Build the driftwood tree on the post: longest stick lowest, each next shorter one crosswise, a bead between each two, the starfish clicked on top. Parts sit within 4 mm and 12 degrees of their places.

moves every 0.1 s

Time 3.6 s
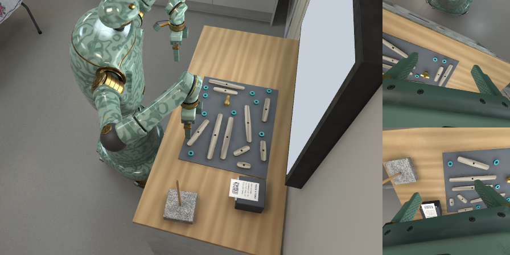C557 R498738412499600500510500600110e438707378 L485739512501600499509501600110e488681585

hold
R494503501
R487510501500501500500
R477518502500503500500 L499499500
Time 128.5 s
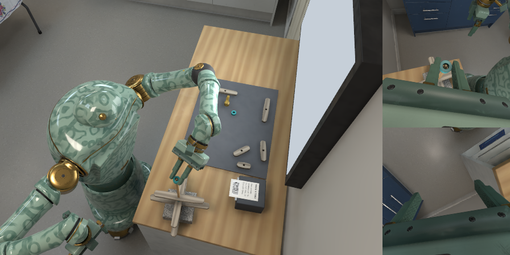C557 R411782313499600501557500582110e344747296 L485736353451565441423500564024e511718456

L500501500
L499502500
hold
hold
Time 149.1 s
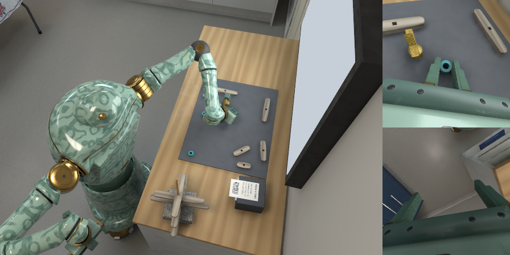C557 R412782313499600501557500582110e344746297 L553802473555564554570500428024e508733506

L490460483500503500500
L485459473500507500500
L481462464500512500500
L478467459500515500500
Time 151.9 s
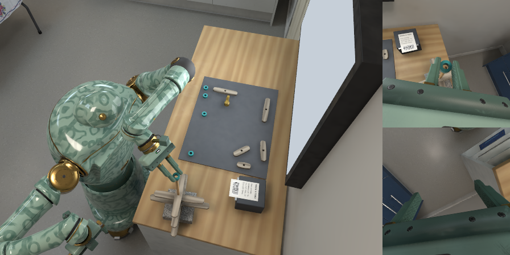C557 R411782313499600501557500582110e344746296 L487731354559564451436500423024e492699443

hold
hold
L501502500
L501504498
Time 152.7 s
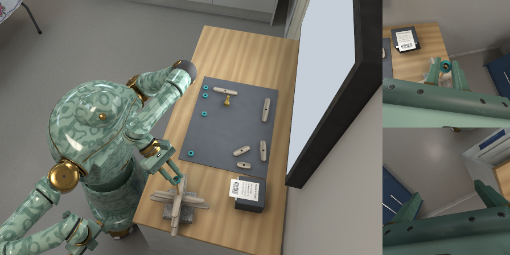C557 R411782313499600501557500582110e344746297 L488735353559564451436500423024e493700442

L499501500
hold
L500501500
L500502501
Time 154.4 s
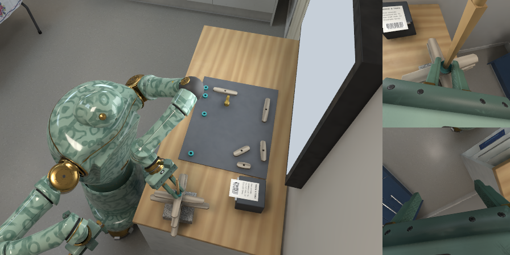C557 R411782313499600501557500582110e344746297 L488767353559564451437500423022e500713434

hold
hold
L500500500501500500518
hold
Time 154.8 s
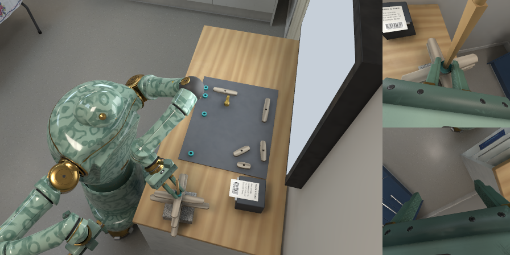C557 R411782313499600501557500582110e344746297 L488767353559564451436500423027e500713434

hold
L499499501
L499499501
hold
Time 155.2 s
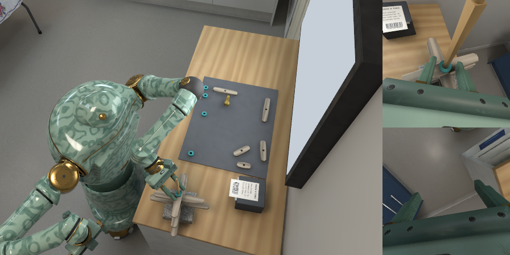C557 R411782313499600501557500582110e344746297 L488767353559564451436501423040e500713434

hold
L491491508
L484483517
L489481530500499500500
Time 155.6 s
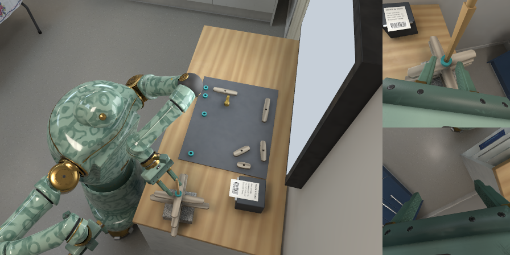C557 R411782313499600501557500582110e344746297 L484763358559564451436501423040e499710436

L502486540500497501500
L519495543500492502500
L532503542501487502500
L536507539502483502500
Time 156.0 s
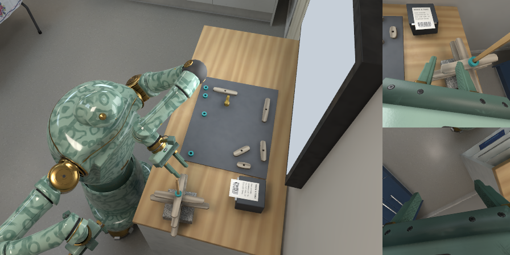C557 R411782313499600501557500582110e344746297 L493762376563566460447499415040e503708449

L536507537502481502500
L535507536502480503500
L534508536502480503500
L534508535502481503500
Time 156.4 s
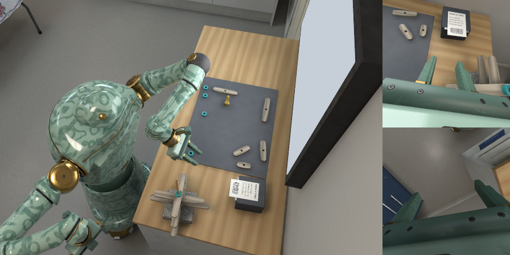C557 R411782313499600501557500582110e344746297 L508765390569570480472500404040e506709460

L534507535501481503500
L534507536501481503500
L534507536501481502500
L534507535501481502500
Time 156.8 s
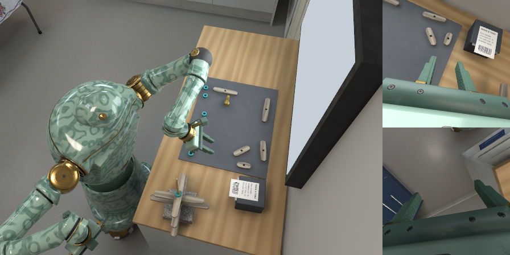C557 R411782313499600501557500582110e344746297 L522768405569573500499500400040e509712470

L534507535500480503500
L533507535500481503500
L533507535500481502500
L533507535500481502500
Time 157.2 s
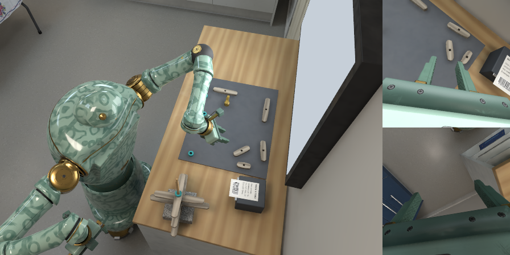C557 R411782313499600501557500582110e344746297 L537771420563576518527500404040e510716480

L533507535499481502500
L532507535499481502500
L532507534499481502500
L533507534499482502500
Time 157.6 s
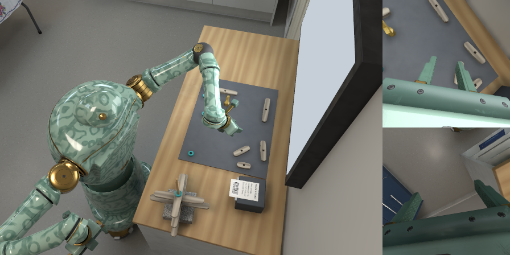C557 R411782313499600501557500582110e344746297 L551775435552579533553500415040e511720487

L533507535499482502500
L532506535498482502500e501507508
L532506534498481501500e501505504
L532507534498481501500e503508501
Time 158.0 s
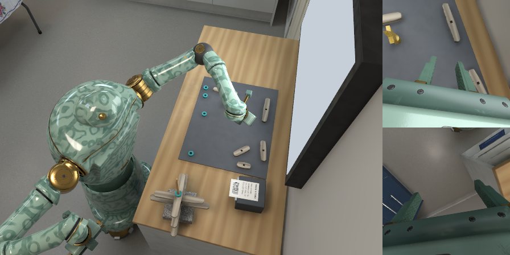C557 R411782313499600501557500582110e344746297 L565778449539582543574500433040e512723490

L533507534498481501500
L533507534498482501500
L532506534498482501500
L532507534498482501500
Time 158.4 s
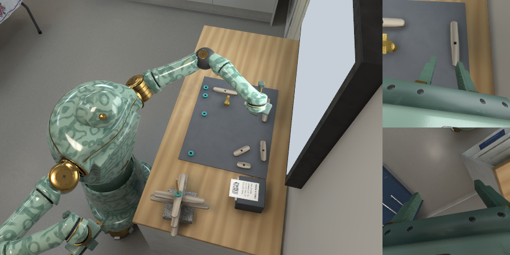C557 R411782313499600501557500582110e344746297 L579781464523584549590501456040e514728488

L533509534498482500500
L532514532498485499500
L528519528499490499500
L519522519499494500500
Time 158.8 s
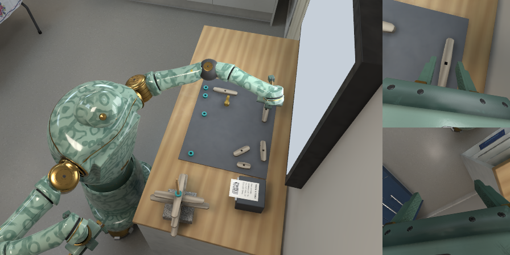C557 R412782313499600501557500582110e344746296 L592788477513586550597501475040e518736480

L511521509
L504513503500500499500
hold
hold
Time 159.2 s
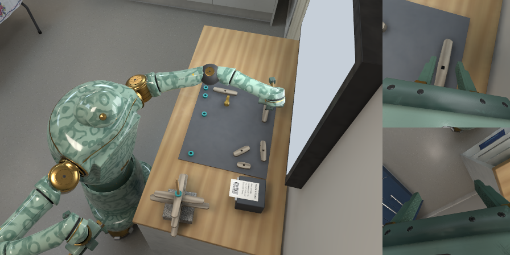C557 R411782313499600501557500582110e344746296 L593793479512586550597500476040e519741478

hold
L499513498500501500500
L497525498
L497527499500501500500
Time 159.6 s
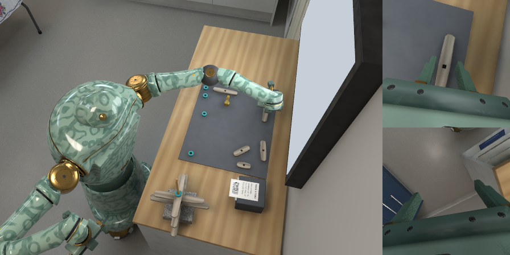C557 R412782313499600501557500582110e344746296 L593800478513586550597500475040e520744479

L499520500
L499511500
hold
L499500500
hold
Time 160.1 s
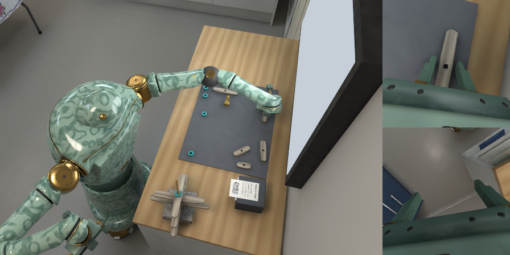C557 R411782313499600501557500582110e344746296 L593804478513586550597500474040e520746479

L500500500500500500460
hold
L499499500
hold
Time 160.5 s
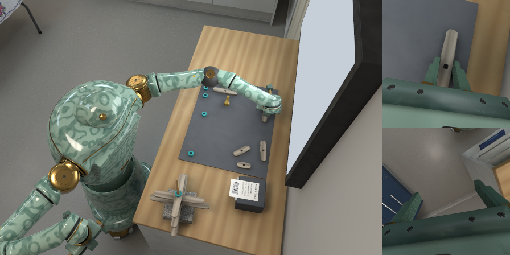C557 R411782313499600501557500582110e344746296 L593804478513586550597500474027e520746479

hold
hold
L499486497
L497471493
L493461483500502500500
